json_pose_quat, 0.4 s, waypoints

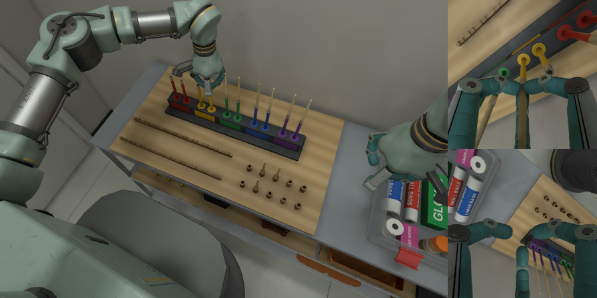R 461 -348 1091, 0 1 -100, -13 99 1, 29, tips 0 -23 132, 20 11 132, -19 11 132. L 599 129 972, -3 -1 -100, 4 100 -1, 4, tips 0 11 131, 8 -6 131, -8 -4 131. Base. Camera 161 -168 1565, 40 24 -89, 45 -89 -4
{"right": {"position": [0.461, -0.348, 1.091], "rotation": [0.001, -0.065, 0.998, 0.003], "gripper": 0.029, "thumb": [0.000, -0.023, 0.132], "index": [0.020, 0.011, 0.132], "middle": [-0.019, 0.011, 0.132]}, "left": {"position": [0.599, 0.129, 0.972], "rotation": [0.013, -0.020, -1.000, 0.004], "gripper": 0.004, "thumb": [0.000, 0.011, 0.131], "index": [0.008, -0.006, 0.131], "middle": [-0.008, -0.004, 0.131]}, "base": [0.000, 0.000, 0.000]}

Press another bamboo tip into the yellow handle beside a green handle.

{"right": {"index": [0.019, 0.012, 0.132]}, "left": {"position": [0.599, 0.129, 0.987], "thumb": [0.000, 0.012, 0.131], "index": [0.009, -0.005, 0.131], "middle": [-0.009, -0.004, 0.131]}}
